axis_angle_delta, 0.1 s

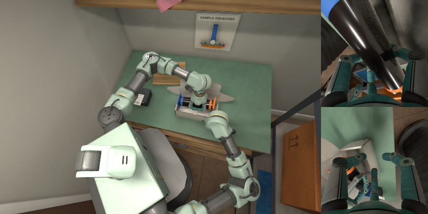R 465 36 174, 20 20 -96, -98 2 -20, 44, tips 0 -30 147, 26 15 147, -26 15 147. L 472 177 141, -5 -6 -100, 73 68 -8, 36, tips 0 43 145, 6 -17 139, -5 -17 140. Base. Camera 185 -134 1040, 9 44 -89, 86 -50 -15

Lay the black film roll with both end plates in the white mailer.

right position: 0.0 0.0 0.0; thumb: 0.0 0.0 0.0; index: 0.0 0.0 0.0; middle: 0.0 0.0 0.0
left position: 0.2 0.1 -0.8; rotation: 0.81 0.58 0.00 4.1; gripper: 2.1; thumb: 0.0 -3.9 -1.5; index: -1.6 2.4 -1.7; middle: 1.7 2.3 -1.8
base: 0.0 0.0 0.0
